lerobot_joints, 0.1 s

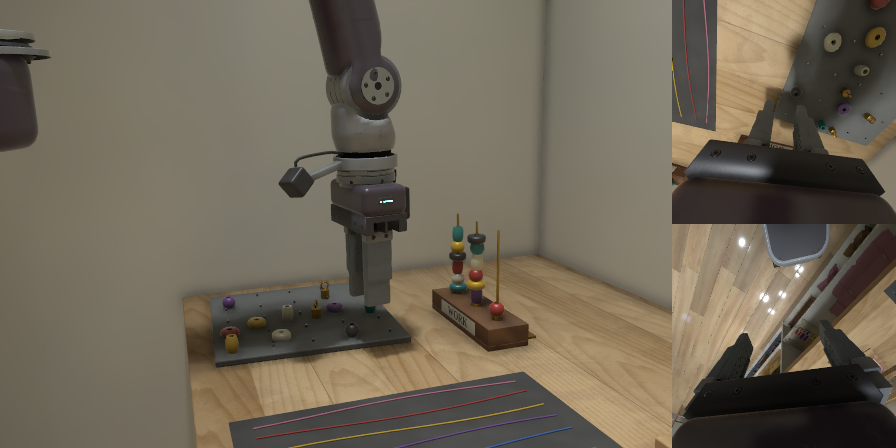R joints -13 7 35 119 0 19 13, 326 -126 221, 0 0 -100, 0 100 0, 94. L joints 51 40 42 84 2 14 -1, 289 471 68, 0 -1 -100, -78 62 -1, 30. Torso joints 814. Base. Camera 590 -124 291, -49 85 -21, 87 49 -4
{"right_j1.pos": -13.1, "right_j2.pos": 6.9, "right_j3.pos": 35.4, "right_j4.pos": 118.7, "right_j5.pos": 0.0, "right_j6.pos": 19.1, "right_j7.pos": 13.1, "right_grip.pos": 100, "left_j1.pos": 51.1, "left_j2.pos": 39.9, "left_j3.pos": 42.0, "left_j4.pos": 84.4, "left_j5.pos": 1.6, "left_j6.pos": 13.8, "left_j7.pos": -1.0, "left_grip.pos": 32, "t1.pos": 814.2, "forward.pos": 0.0, "left.pos": 0.0, "turn_left.pos": 0.0}

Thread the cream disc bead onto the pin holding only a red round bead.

{"right_j1.pos": -13.1, "right_j2.pos": 6.9, "right_j3.pos": 35.4, "right_j4.pos": 118.7, "right_j5.pos": 0.0, "right_j6.pos": 19.1, "right_j7.pos": 13.1, "right_grip.pos": 100, "left_j1.pos": 55.2, "left_j2.pos": 35.8, "left_j3.pos": 46.7, "left_j4.pos": 91.1, "left_j5.pos": -1.6, "left_j6.pos": 6.9, "left_j7.pos": 3.1, "left_grip.pos": 32, "t1.pos": 814.2, "forward.pos": 0.0, "left.pos": 0.0, "turn_left.pos": 0.0}
